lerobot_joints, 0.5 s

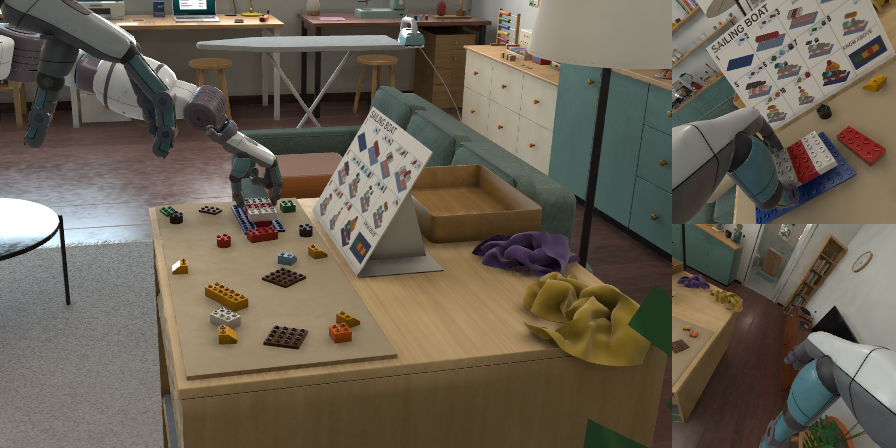R joints 108 66 -47 113 -102 101 -141, 632 -366 486, -1 0 -100, 100 0 -1, 119, tips 21 -14 152, 30 130 154, 6 130 155. L joints 93 82 -86 89 67 -43 35, 696 678 60, -1 0 -100, -96 -29 1, 37, tips 21 -19 153, 21 -97 155, 9 -55 79. Torso joints 491. Base. Camera 909 -1314 736, -1 94 -35, 100 2 2
{"right_j1.pos": 107.6, "right_j2.pos": 66.1, "right_j3.pos": -46.9, "right_j4.pos": 112.9, "right_j5.pos": -102.2, "right_j6.pos": 100.6, "right_j7.pos": -140.6, "right_grip.pos": 100, "right_thumb_x.pos": 21.3, "right_thumb_y.pos": -13.6, "right_thumb_z.pos": 151.9, "right_index_x.pos": 29.9, "right_index_y.pos": 129.6, "right_index_z.pos": 153.6, "right_middle_x.pos": 5.7, "right_middle_y.pos": 130.3, "right_middle_z.pos": 154.5, "left_j1.pos": 92.6, "left_j2.pos": 82.0, "left_j3.pos": -86.0, "left_j4.pos": 88.7, "left_j5.pos": 66.8, "left_j6.pos": -43.0, "left_j7.pos": 35.3, "left_grip.pos": 31, "left_thumb_x.pos": 21.0, "left_thumb_y.pos": -19.0, "left_thumb_z.pos": 153.2, "left_index_x.pos": 21.0, "left_index_y.pos": -97.2, "left_index_z.pos": 154.6, "left_middle_x.pos": 8.6, "left_middle_y.pos": -55.4, "left_middle_z.pos": 78.6, "t1.pos": 491.0, "forward.pos": 0.0, "left.pos": 0.0, "turn_left.pos": 0.0}

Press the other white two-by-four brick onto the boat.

{"right_j1.pos": 107.7, "right_j2.pos": 65.8, "right_j3.pos": -47.0, "right_j4.pos": 112.8, "right_j5.pos": -102.4, "right_j6.pos": 100.7, "right_j7.pos": -140.6, "right_grip.pos": 100, "right_thumb_x.pos": 21.2, "right_thumb_y.pos": -13.5, "right_thumb_z.pos": 151.9, "right_index_x.pos": 30.0, "right_index_y.pos": 129.5, "right_index_z.pos": 153.6, "right_middle_x.pos": 5.7, "right_middle_y.pos": 130.2, "right_middle_z.pos": 154.5, "left_j1.pos": 91.8, "left_j2.pos": 81.6, "left_j3.pos": -86.2, "left_j4.pos": 87.8, "left_j5.pos": 66.8, "left_j6.pos": -41.8, "left_j7.pos": 35.2, "left_grip.pos": 18, "left_thumb_x.pos": 22.4, "left_thumb_y.pos": -35.9, "left_thumb_z.pos": 151.2, "left_index_x.pos": 23.1, "left_index_y.pos": -79.9, "left_index_z.pos": 152.5, "left_middle_x.pos": 8.6, "left_middle_y.pos": -55.1, "left_middle_z.pos": 78.9, "t1.pos": 490.8, "forward.pos": -0.1, "left.pos": -0.1, "turn_left.pos": 0.0}
